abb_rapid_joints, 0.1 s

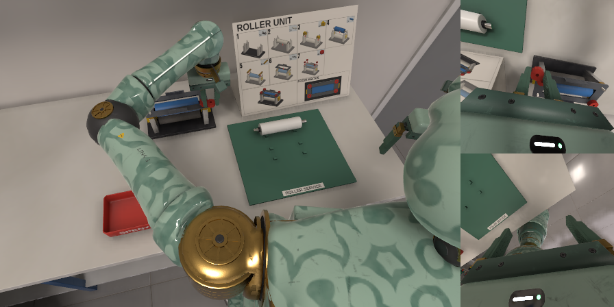R joints 108 49 -87 132 -115 115 -130, 350 -177 1067, -1 0 -100, -9 -100 0, 110. L joints 91 51 -81 87 124 -115 89, 534 320 1001, 0 0 -100, -26 97 0, 25. Torso joints 329. Base. Camera -5 225 1584, 52 3 -85, 7 -100 0
T_ROB_R: MoveAbsJ [107.6,49.2,-86.7,131.6,-115.2,114.6,-129.9], vmax, fine, tool0;
T_ROB_R: g_MoveTo 110.0;
T_ROB_L: MoveAbsJ [91.5,50.9,-81.2,87.3,124.4,-115.3,89.4], vmax, fine, tool0;
T_ROB_L: g_MoveTo 25.3;
Set_torso [329.2];
Set_base [0.0,0.0,0.0];

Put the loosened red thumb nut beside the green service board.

T_ROB_L: MoveAbsJ [88.0,52.2,-77.7,92.4,123.8,-117.0,68.2], vmax, fine, tool0;
T_ROB_L: g_MoveTo 0.0;
